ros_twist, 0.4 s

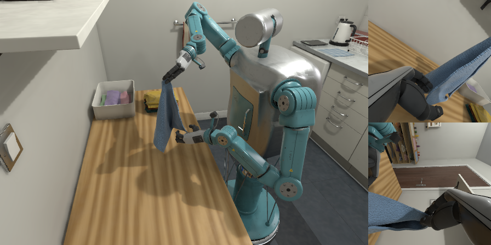R 464 -60 390, 76 2 -65, 23 93 30, 0, tips 19 40 125, 21 54 127, 4 44 125. L 402 -1 165, 8 -96 -27, -94 -17 30, 47, tips 16 -16 124, 21 -78 125, 4 -78 125. Base. Camera 613 806 772, -21 -80 -56, -97 25 0

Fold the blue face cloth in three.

right_twist: {linear: {x: 0.000, y: 0.000, z: 0.000}, angular: {x: 0.00, y: 0.00, z: 0.00}}
right_gripper: {position: 0.000}
right_thumb: {thumb_x: 0.000, thumb_y: 0.000, thumb_z: 0.000}
right_index: {index_x: 0.000, index_y: 0.000, index_z: 0.000}
right_middle: {middle_x: 0.000, middle_y: 0.000, middle_z: 0.000}
left_twist: {linear: {x: 0.002, y: -0.034, z: -0.011}, angular: {x: 0.00, y: 0.00, z: 0.00}}
left_gripper: {position: 0.047}
left_thumb: {thumb_x: 0.000, thumb_y: 0.000, thumb_z: 0.000}
left_index: {index_x: 0.000, index_y: 0.000, index_z: 0.000}
left_middle: {middle_x: 0.000, middle_y: 0.000, middle_z: 0.000}
cmd_vel: {linear: {x: 0.000, y: 0.000}, angular: {z: 0.000}}
